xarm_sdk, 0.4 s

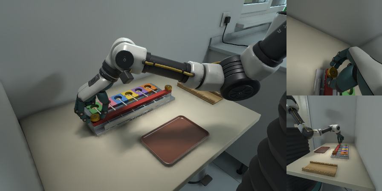R 503 -341 59, 0 -1 -100, 96 29 0, 31, tips 15 24 124, 24 70 126, 7 70 125, -10 42 64, -22 39 59. Base. Camera 373 118 425, -4 -85 -53, -100 3 2
arm.set_servo_cartesian([503.2, -340.9, 59.0, -179.8, 0.8, 106.7])
arm.set_gripper_position(275)
arm.move_thumb(14.7, 23.5, 124.3)
arm.move_index(23.7, 69.5, 125.7)
arm.move_middle(6.8, 69.7, 125.1)
arm.move_ring(-9.8, 41.7, 64.1)
arm.move_little(-21.8, 39.3, 59.0)
base.move(0.0, 0.0, 0.0)

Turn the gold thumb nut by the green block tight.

arm.set_servo_cartesian([504.3, -341.4, 59.6, -180.0, 0.4, 150.4])
arm.set_gripper_position(279)
arm.move_thumb(14.5, 22.9, 124.3)
arm.move_index(23.7, 69.4, 125.7)
arm.move_middle(6.8, 69.8, 125.1)
arm.move_ring(-9.9, 40.8, 64.9)
arm.move_little(-21.6, 39.3, 59.4)
